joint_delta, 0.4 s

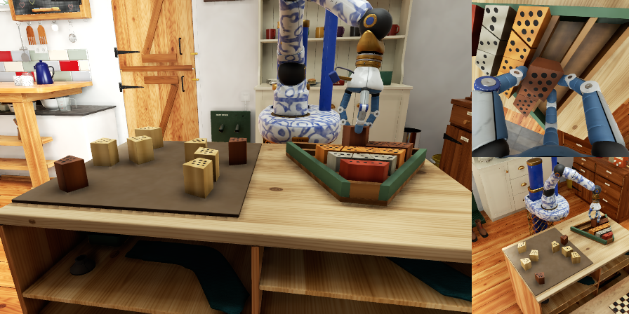R joints 10 33 47 102 -41 57 -119, 516 165 117, 16 -11 -98, -98 10 -17, 41, tips 0 -48 147, 15 11 147, -15 11 148. Torso joints 480. Base. Camera 1318 -12 285, -94 -16 -30, -17 99 -2

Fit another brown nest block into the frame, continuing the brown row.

R494505494504493491510485t500520497i498489497m502488497 B500500500
